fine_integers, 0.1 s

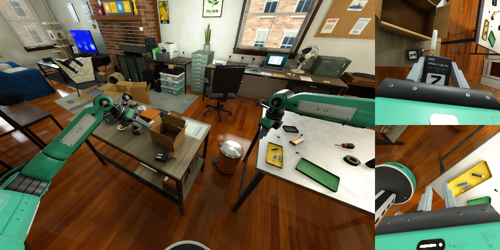R 606 -396 245, -1 0 -100, 56 -83 0, 24. L 642 226 276, 13 -66 -74, -43 -71 56, 54. Base. Head 0 40. Camera 141 -1 710, 76 0 -65, 0 -100 0
60636,-39605,24496,-30061,-9121,125,2358,64212,22620,27642,23913,-4762,3605,5414,0,0,0,-14,6983

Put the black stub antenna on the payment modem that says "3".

61921,-44927,22297,-27988,-14340,4,2358,66227,25323,25989,26688,-1893,4630,4417,6,2,-2,11,6983
